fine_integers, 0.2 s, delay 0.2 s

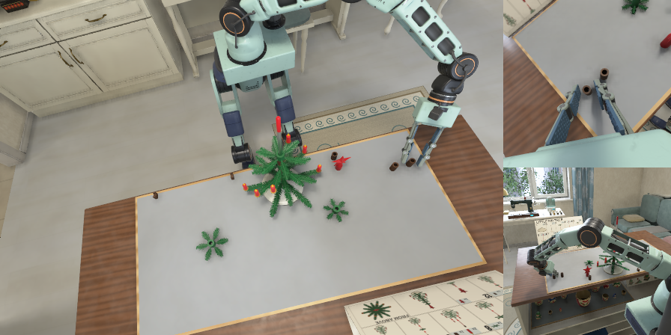R 561 411 47, 49 -32 -81, -53 -85 1, 34. Camera 842 -82 849, -44 -1 -90, 23 97 -13
56122,41061,4664,27211,-7783,8683,3406

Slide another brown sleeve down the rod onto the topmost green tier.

56273,41016,4367,27246,-7826,8783,7
